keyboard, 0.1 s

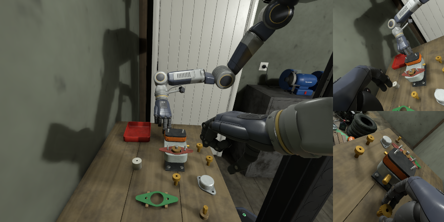R 17 380 668, 0 100 1, 16 1 -99, 18, tips 15 31 124, 24 64 126, 6 64 125, -10 43 56, -22 41 51. L 126 208 277, -17 95 27, 50 31 -81, 55, tips 15 -12 124, 24 -82 125, 6 -82 126, -10 -40 66, -21 -39 60. Base. Camera 430, 2 39 92, 100 -6 0

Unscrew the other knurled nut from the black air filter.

R> x15
